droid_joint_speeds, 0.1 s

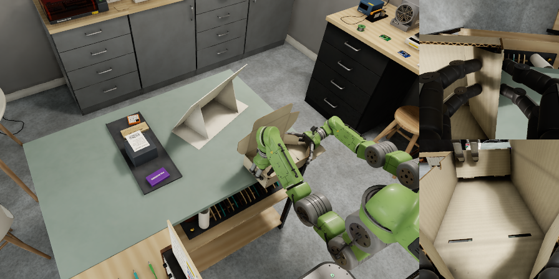R joints 12 30 22 24 115 -119 24, 605 -65 893, 3 97 -22, 100 -4 0, 126, tips 18 -96 131, 18 98 132, -18 88 137, -18 -89 137. L joints -3 4 66 43 63 -146 -24, 559 150 920, 1 -7 -100, -4 100 -7, 23, tips 18 22 143, 18 -17 142, -18 -17 142, -18 21 143. Torso joints 694. Base. Camera -26 791 2075, 57 -35 -75, -51 -86 1

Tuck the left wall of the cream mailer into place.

[0.00, -0.03, 0.03, 0.02, 0.00, 0.00, 0.02, 0.00, 0.000, 0.000, 0.000, 0.000, 0.000, 0.000, 0.000, 0.000, 0.000, 0.000, 0.000, 0.000, -0.11, 0.04, -0.13, 0.02, -0.27, 0.06, 0.04, 0.56, 0.000, 0.025, 0.004, 0.000, -0.039, 0.011, 0.000, -0.023, 0.008, 0.000, 0.019, 0.007, 0.000, 0.000, 0.000, 0.00]
